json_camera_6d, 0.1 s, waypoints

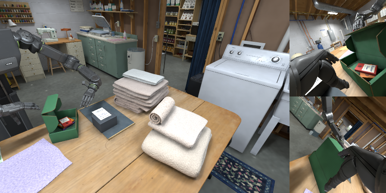R -593 93 715, 18 62 76, 50 -72 48, 81, tips 12 -10 103, 18 88 104, 3 89 105, -10 90 102, -24 88 86. L -408 53 935, -36 93 -2, -23 -6 97, 67, tips 13 0 104, 17 -79 107, 3 -80 105, -11 -81 102, -23 -81 89. Base. Camera 654, 3 -86 -51
{"right": {"position": [-0.593, 0.093, 0.715], "rotation": [-0.850, -0.293, 0.437, 0.496, -0.725, 0.479], "gripper": 0.081, "thumb": [0.012, -0.010, 0.103], "index": [0.018, 0.088, 0.104], "middle": [0.003, 0.089, 0.105], "ring": [-0.010, 0.090, 0.102], "little": [-0.024, 0.088, 0.086]}, "left": {"position": [-0.408, 0.053, 0.935], "rotation": [-0.904, -0.357, -0.233, -0.226, -0.062, 0.972], "gripper": 0.067, "thumb": [0.013, 0.000, 0.104], "index": [0.017, -0.079, 0.107], "middle": [0.003, -0.080, 0.105], "ring": [-0.011, -0.081, 0.102], "little": [-0.023, -0.081, 0.089]}, "base": [0.000, 0.000, 0.000]}

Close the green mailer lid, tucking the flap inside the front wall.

{"right": {"position": [-0.631, 0.094, 0.769], "rotation": [-0.840, -0.302, 0.450, 0.511, -0.718, 0.473], "gripper": 0.081, "thumb": [0.012, -0.010, 0.104], "index": [0.018, 0.088, 0.105], "middle": [0.003, 0.089, 0.105], "ring": [-0.010, 0.089, 0.102], "little": [-0.023, 0.088, 0.086]}, "left": {"position": [-0.406, 0.064, 0.935], "rotation": [-0.838, -0.418, -0.350, -0.401, 0.037, 0.915], "gripper": 0.065, "thumb": [0.013, -0.002, 0.104], "index": [0.017, -0.084, 0.105], "middle": [0.003, -0.078, 0.105], "ring": [-0.011, -0.079, 0.102], "little": [-0.023, -0.081, 0.089]}, "base": [0.000, 0.000, 0.000]}
